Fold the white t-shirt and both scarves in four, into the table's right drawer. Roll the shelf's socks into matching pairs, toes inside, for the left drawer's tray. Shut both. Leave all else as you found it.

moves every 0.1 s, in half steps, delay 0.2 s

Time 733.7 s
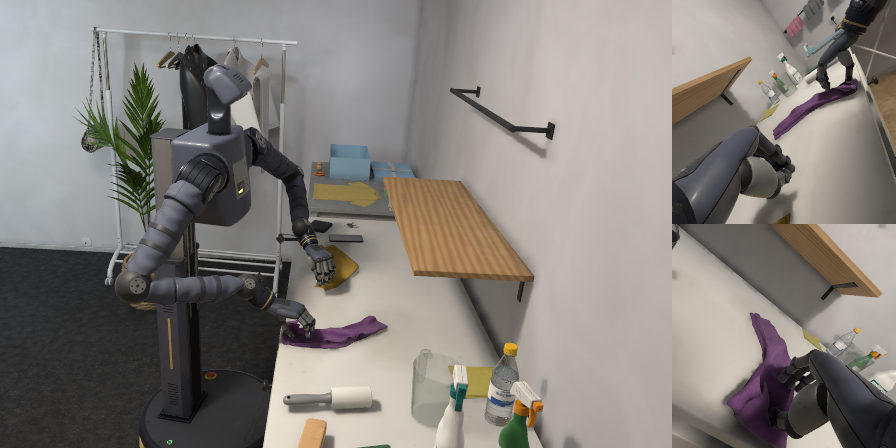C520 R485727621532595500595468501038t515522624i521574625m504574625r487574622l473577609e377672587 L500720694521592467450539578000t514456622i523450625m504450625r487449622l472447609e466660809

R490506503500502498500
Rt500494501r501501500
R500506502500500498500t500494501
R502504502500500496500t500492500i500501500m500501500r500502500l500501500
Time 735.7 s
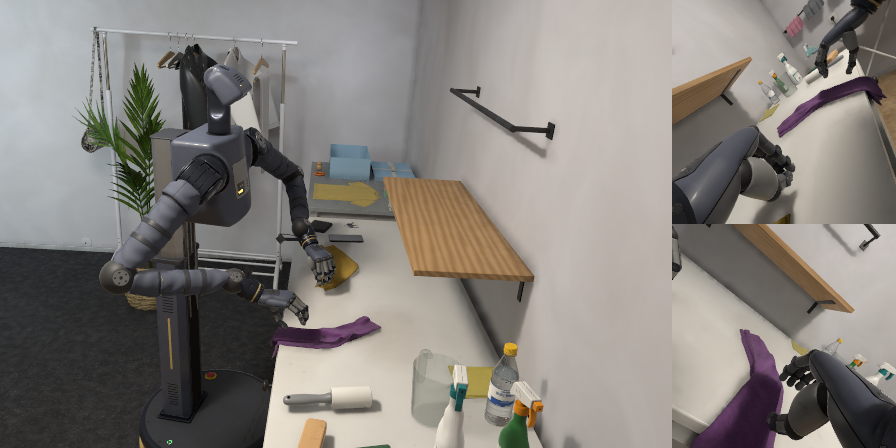C520 R482718621543590500590457501046t515516625i521577625m504577625r488578622l473580609e368669591 L500720694521592467450539578000t514459623i522450626m504450625r487449622l472447609e466660809

hold
Li499502499
Lt501498499
hold
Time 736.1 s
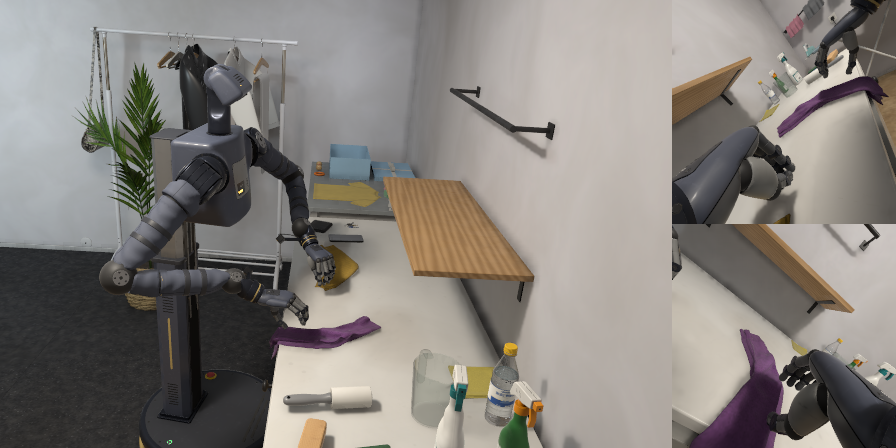C520 R482718621543590500590457501046t515516625i521577625m504577625r488578622l473580609e368669591 L500720694521592467450539578000t514459623i522450626m504450625r487449622l472447609e466660809

hold
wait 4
R497514506t500501500m500499500r500499500l500499500
R493526507r500498500l500497500
R491530509t500508499i500496500m500498500
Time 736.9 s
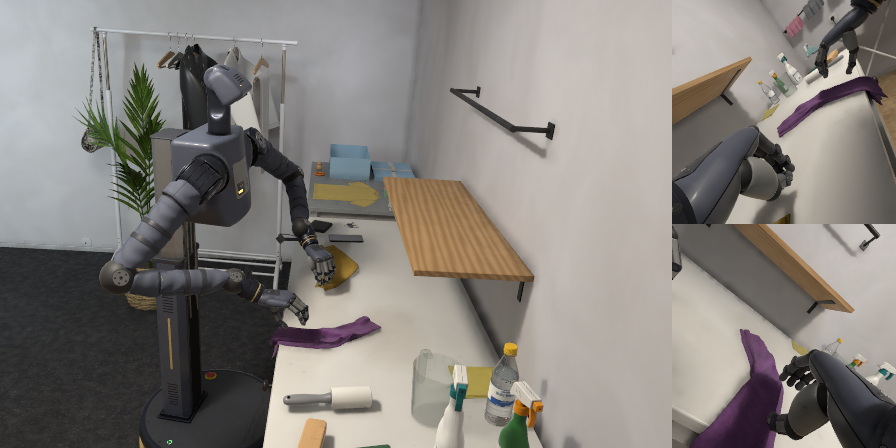C520 R482718621543590500590457501046t515516625i521577625m504577625r488578622l473580609e368669592 L500720694521592467450539578000t514459623i521450625m504450625r487449622l472447609e466660809

R491528507t500503500i500497500m500498500r500498500
R495526506t500509499i500496500m500497500
R500524504t500498500i500500501m500499500
R502522504t500498500i500501500
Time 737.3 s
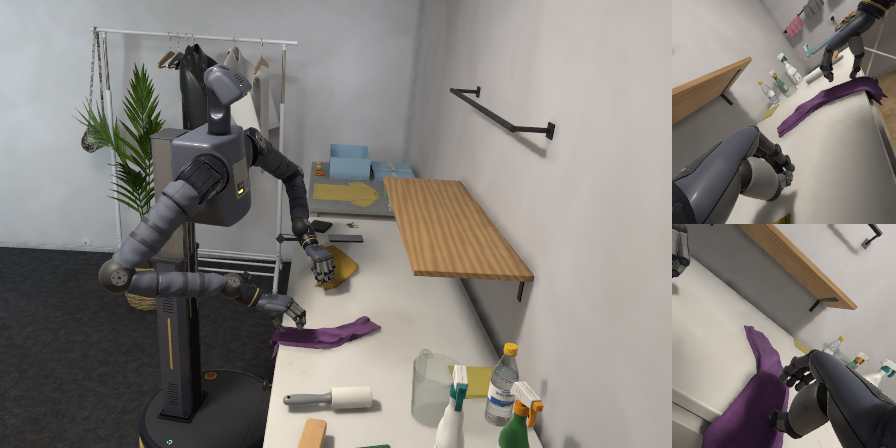C520 R479723622543590500590457501039t515521624i521574625m504575625r488576622l473577609e365671596 L500720694521592467450539578000t514459623i521450625m504450625r487449622l472447609e466660809

R502520504i500501500
R502516504
R502512502
R502512502t500497501
